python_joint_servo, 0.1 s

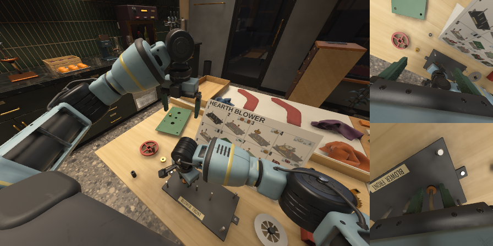R joints 96 -6 -94 80 -109 85 -63, 410 117 24, 0 0 -100, 50 87 0, 38. L joints 111 31 -62 90 87 -116 58, 529 179 296, -1 0 -100, 0 -100 0, 110. Torso joints 424. Base. Camera 184 30 560, 71 27 -65, 36 -93 0
right.servo_j([1.671, -0.108, -1.638, 1.394, -1.898, 1.488, -1.091])
right.gripper.move(0.038)
left.servo_j([1.943, 0.538, -1.090, 1.579, 1.522, -2.021, 1.020])
left.gripper.move(0.110)
torso.move(0.424)
base.move(0.000, 0.000, 0.000)

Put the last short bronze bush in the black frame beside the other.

right.servo_j([1.678, -0.107, -1.632, 1.402, -1.892, 1.496, -1.088])
